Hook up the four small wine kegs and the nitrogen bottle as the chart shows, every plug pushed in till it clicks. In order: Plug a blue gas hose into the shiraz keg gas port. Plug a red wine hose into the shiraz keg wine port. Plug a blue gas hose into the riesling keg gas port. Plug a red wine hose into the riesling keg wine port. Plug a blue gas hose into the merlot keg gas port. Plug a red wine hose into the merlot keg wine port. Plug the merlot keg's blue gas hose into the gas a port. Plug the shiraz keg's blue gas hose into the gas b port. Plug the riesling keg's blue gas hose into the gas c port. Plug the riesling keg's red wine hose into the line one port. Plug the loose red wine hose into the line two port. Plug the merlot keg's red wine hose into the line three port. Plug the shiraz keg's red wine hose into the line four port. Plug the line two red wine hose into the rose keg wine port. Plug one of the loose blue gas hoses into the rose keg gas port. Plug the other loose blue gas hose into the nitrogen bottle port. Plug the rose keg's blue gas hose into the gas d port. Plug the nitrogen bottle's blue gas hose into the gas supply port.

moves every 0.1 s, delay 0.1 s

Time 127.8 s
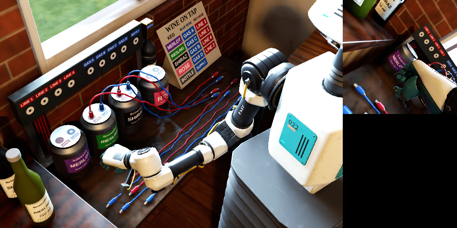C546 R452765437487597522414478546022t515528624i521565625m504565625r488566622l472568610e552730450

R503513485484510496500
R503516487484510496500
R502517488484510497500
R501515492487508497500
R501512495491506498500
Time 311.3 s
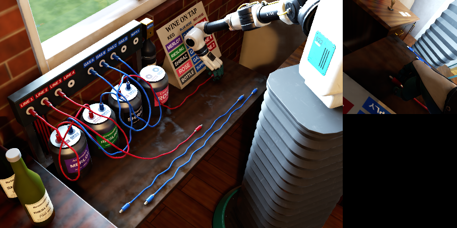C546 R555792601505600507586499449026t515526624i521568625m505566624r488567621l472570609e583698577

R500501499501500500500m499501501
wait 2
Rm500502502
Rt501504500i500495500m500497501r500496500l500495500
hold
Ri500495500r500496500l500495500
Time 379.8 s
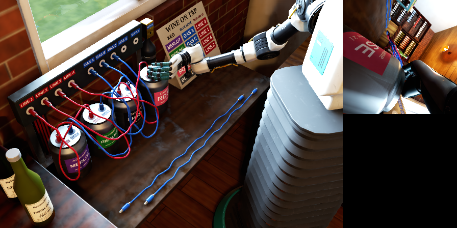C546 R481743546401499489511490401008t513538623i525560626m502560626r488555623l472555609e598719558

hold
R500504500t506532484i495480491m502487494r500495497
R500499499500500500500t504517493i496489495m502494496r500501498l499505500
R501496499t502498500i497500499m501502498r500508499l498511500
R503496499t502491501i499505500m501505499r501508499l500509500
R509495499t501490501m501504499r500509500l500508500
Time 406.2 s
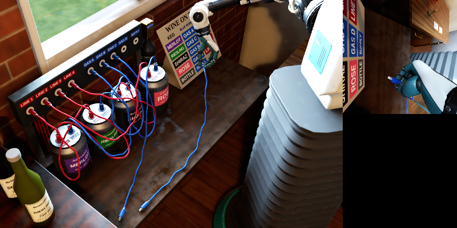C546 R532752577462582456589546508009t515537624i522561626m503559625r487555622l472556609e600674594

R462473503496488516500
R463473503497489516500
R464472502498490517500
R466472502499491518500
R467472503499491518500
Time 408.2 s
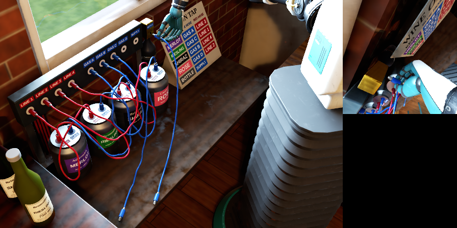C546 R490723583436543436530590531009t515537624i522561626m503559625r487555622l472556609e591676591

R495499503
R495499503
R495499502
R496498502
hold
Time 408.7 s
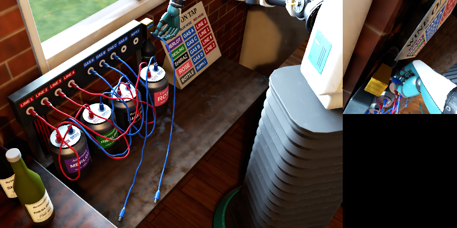C546 R487724584437543435530590530009t515537624i522561626m503559625r487556622l472556609e588679589

hold
hold
hold
R498498501t504535483i498478491m501491496r501494497
R497498503t505536481i498477490m501490496
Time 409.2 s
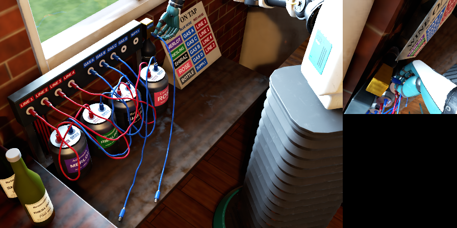C546 R487723585437543435530590530008t515537624i522561626m503559625r487556622l472556609e587679589

R495498504499501500500t505537480i498476490
R494498504499501499500l500499500
hold
R497498502
hold
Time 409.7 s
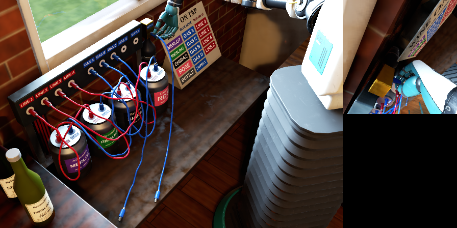C546 R486723586437543435531590529008t514538624i520561626m503560625r487556622l472555609e585681587

hold
hold
R496498504500501500500
R494498505499501499500
R493498506498501499500
R492498506499501499500
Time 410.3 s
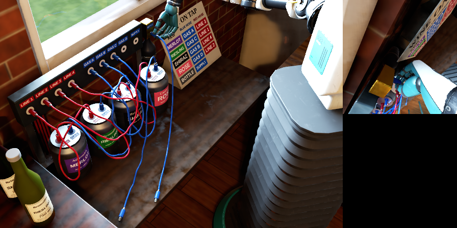C546 R486723586438542434532591528008t514538624i520562626m503560626r487556622l472555609e582682585

hold
hold
hold
hold
hold
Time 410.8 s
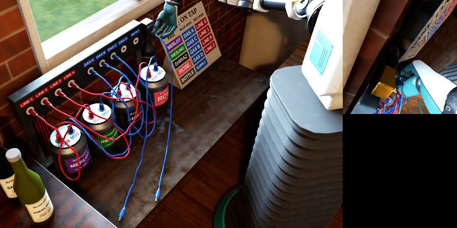C546 R485723587438542434533590527008t513538623i520562626m503560626r487557622l472555609e581682585

hold
hold
hold
hold
R499498500500501500500t506533484i500477491r501495498l500501500
R503498497500500500500t504517493i500487495m501496497r501501499l500506500
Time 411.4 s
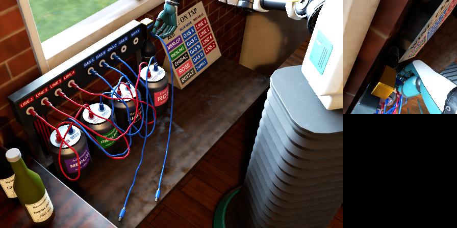C546 R485723587438542434533590527008t513538623i521562626m503560626r487557622l472555609e581682585

R504497498t502498499i500499498m501503499r500507499l500510500
R506496500t501491501i499504499m501505500r500508500
R511492504t501490501m501505500r500508500l500507500
R517489508i500503500r500504500
R522487512t500497500m500501500r500501500
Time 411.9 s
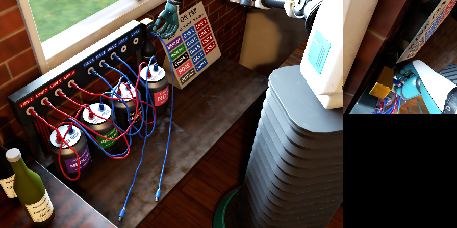C546 R488721588438542434533590527023t515528624i521565625m504566625r488567622l472567609e586678589

R525486513
R521486501501497498500t500501500
R515488482501493494500i500499500
R510483468502492493500
R507474466504494495500
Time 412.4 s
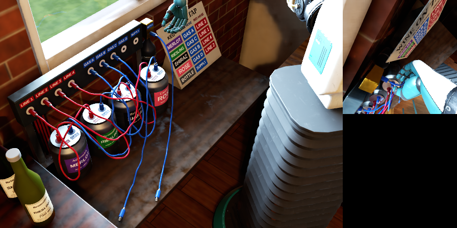C546 R497715585445547430537588530023t515528624i521565625m504566625r488566622l472567609e592667594

R506474471505497497500e502455507
R504484482e501467504
R503494493e499488501
hold
hold
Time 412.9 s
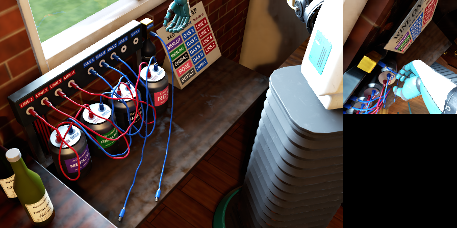C546 R499709578448551431538586535022t515528624i521565625m504566625r488566622l472567609e593654596

hold
hold
hold
R502496499501499500500e500505500
R501494499e501509498
R501494499e499512500
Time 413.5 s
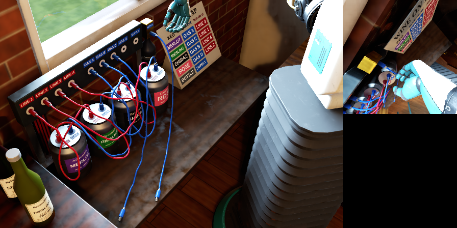C546 R499708578449552431538585536022t515528624i521565625m504566625r488566622l472567609e593656596

R501495499e500510500
hold
R501498499
hold
hold
hold
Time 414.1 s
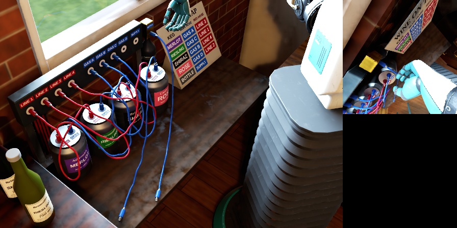C546 R498708578449552431538585536022t515528624i521565625m504566625r488566622l472567609e593658596

hold
B500500502
B501503510
B504508523
B507513538
B509517552
B510521563
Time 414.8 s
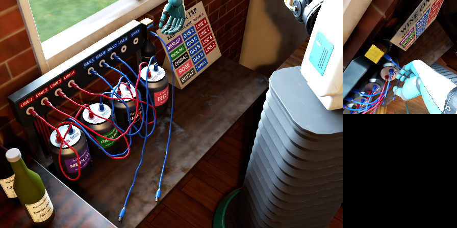C546 R490708565455551427535585539022t515528624i521565625m504566625r488566622l472567609e579658587

B511525571
B512527575
B513527578
B512526576
B511524570
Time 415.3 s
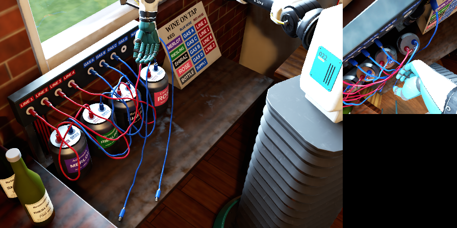C546 R466708506477552418522585547022t515528624i521565625m504566625r488566622l472567609e548658556

B510521561
B508517551
B506512537
B504507522
hold
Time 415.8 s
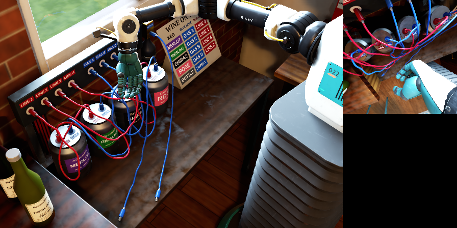C546 R461708472490552415515585550022t515528624i521565625m504566625r488566622l472567609e534658534

hold
hold
hold
hold
hold
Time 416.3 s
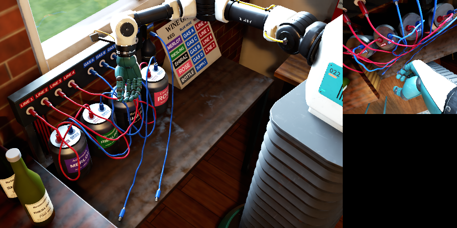C546 R461708471491551415514585550022t515528624i521565625m504566625r488566622l472567609e534658534

hold
hold
hold
R502499497497503498500
R501500493495507496500
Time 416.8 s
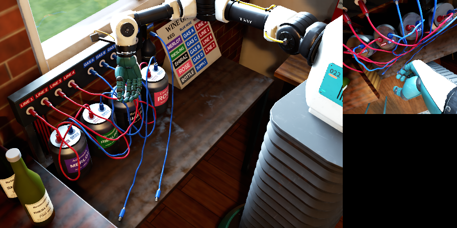C546 R461708471491551415515585550022t515528624i521565625m504566625r488566622l472567609e534658534

R501502489492511494500
R500502487490513493500
R501503486489514492500
R500503486489515492500
R500503486489514492500
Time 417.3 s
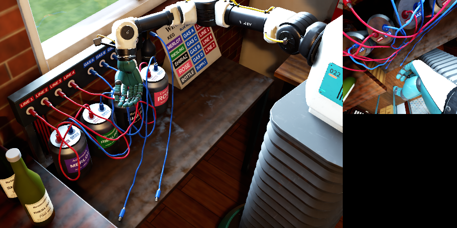C546 R460709465478540411533589531022t515528624i521565625m504566625r488566622l472567609e535665533

R499502486489514492500
R499502485489514492500
R499502485489514492500
R499503485489514492500
R498503485488514492500
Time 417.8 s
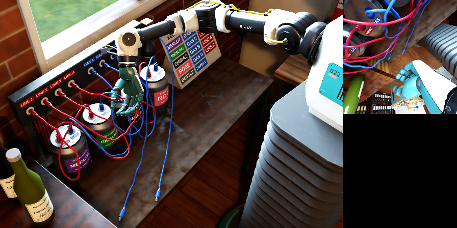C546 R458710458461527412551586504022t515528624i521565625m504566625r488566622l472567609e536671532

R498503485488514491500
R498504485489513491500
R498504485489513492500
R498504485489514492500
R498504485488514492500
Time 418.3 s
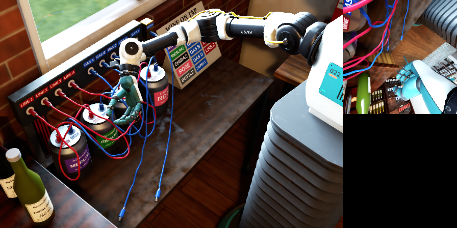C546 R456713451444517419560576474022t515528624i521565625m504566625r488566622l472567609e538680530

R498504485488513492500
R498506485489513492500
R498506484489513491500
R499507484488514492500
R499507485488514492500
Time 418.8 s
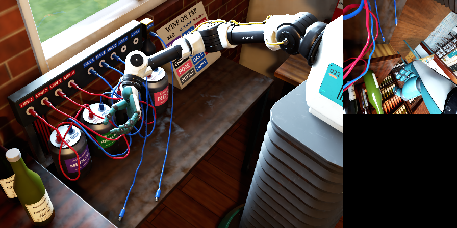C546 R454716444427511433560556444022t515528624i521565625m504566625r488566622l472567609e541690527

R500509486488513492500
R500509486488513492500
R501511486488514493500
R501511487488514493500
R501512487488514492500
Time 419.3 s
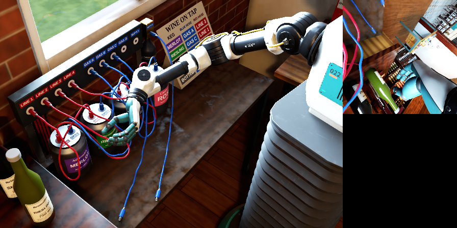C546 R453722438414510450550534421022t515528624i521565625m504566625r488566622l472567609e547702522

R500512488488513492500
R500513489489513492500
R500513490489513492500
R500513490489514492500
R500513490489514492500
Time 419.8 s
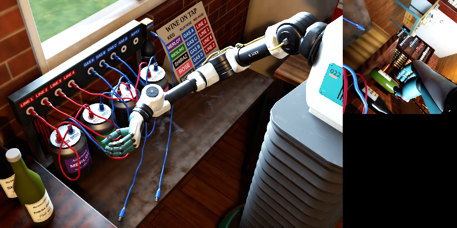C546 R452728434407514466535513407022t515528624i521565625m504566625r488566622l472567609e554713513

R501512490489514492500
R501511491489514492500
R501508493491512493500
R500506495494508495500
R501502497497504497500
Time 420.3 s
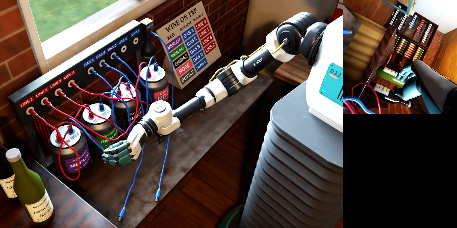C546 R452735430404523486513492401022t515528624i521565625m504566625r488566622l472567609e559720504

R501500498
hold
hold
hold
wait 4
R501498499499501500500
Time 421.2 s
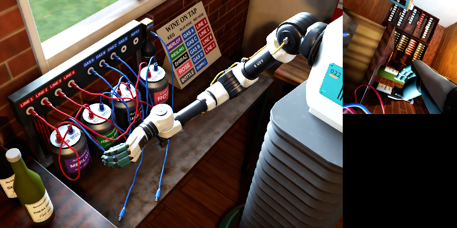C546 R452736430404524487512491401022t515528624i521565625m504566625r488566622l472567609e559720504

R498498500498503499500
R494500502495507496500
R489502504490511492500
R486505506486516488500
R484507507482520485500
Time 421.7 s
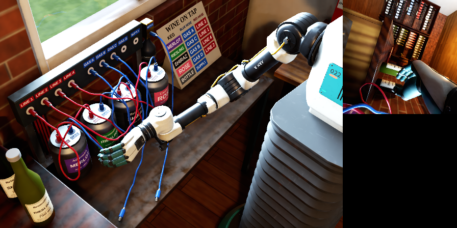C546 R447738433406535499491475404022t515528624i521565625m504566625r488566622l472567609e559722499

R483512508479524482500
R485516507476526480500
R488522506473529477500
R494526503472531476500
R500530499471532475500
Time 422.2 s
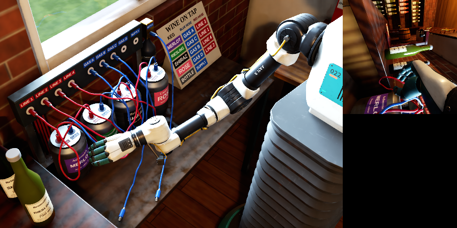C546 R441749437427567515443453433022t515528624i521565625m504566625r488566622l472567609e558724485

R506532493472532475500
R512532488474531475500
R518531483476530475500
R523528480479528476500
R525524478483525478500
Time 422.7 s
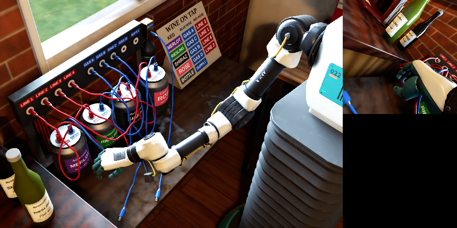C546 R449767430470595505405470493022t515528624i521565625m504566625r488566622l472567609e557724468

R525519478486522481500
R523514480489518484500
R520510483491515487500
R516506487494510490500
R510502493497506494500
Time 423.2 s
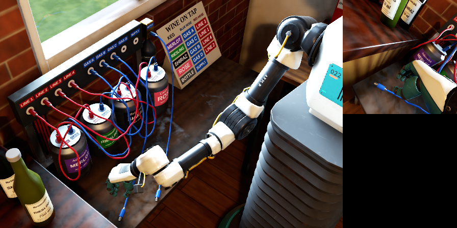C546 R460775421496600492403498525022t515528624i521565625m504566625r488566622l472567609e557722457

R505500497
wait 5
R501498501
hold
hold
hold
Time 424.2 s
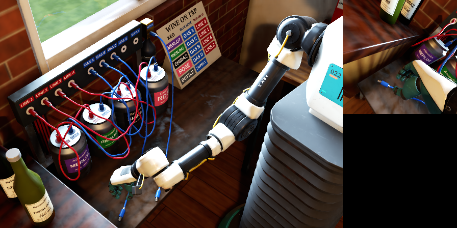C546 R461775420498600491404500528022t515528624i521565625m504566625r488566622l472567609e557722456

R499513495
R497527489500499501500
R497531487
R498525490
R500520495
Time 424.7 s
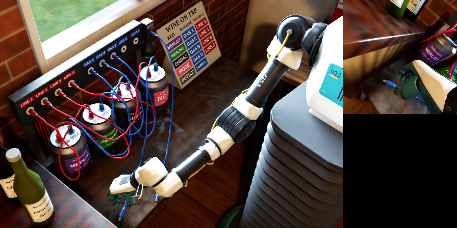C546 R459786416497600491404500527022t515528624i521565625m504566625r488566622l472567609e553718451

R501517499
R501512500
R501508500
R502503500
hold
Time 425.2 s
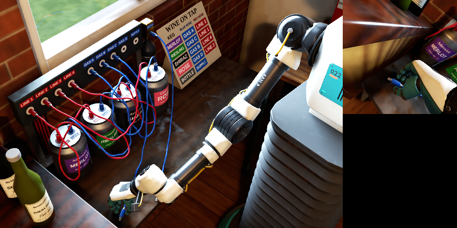C546 R459792416497600491404499527022t515528624i521565625m504565625r488566622l472567609e551715449

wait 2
R502502500t500505500i500495500m500496501r500495500l500495500
R502503500
Ri500495500r500495500l501495500
Rt500505500i500495500m500496500r500495500l501495500
Rt499500500i499500500m500496501r500495500l500495500
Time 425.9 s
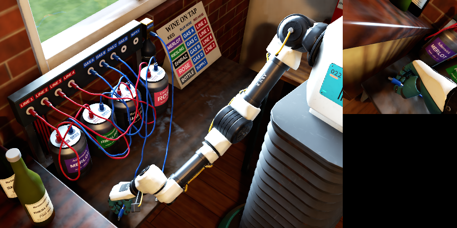C546 R459792415496600491404499527014t515532625i521560626m504561625r488560622l473561609e550715448

Rm500496500r500495500l500495500
Rt500504499i500496499m500501500r500495500
Rt501509498i500494499m500500499l500498500
Rt501513496i500492498m500499499
hold
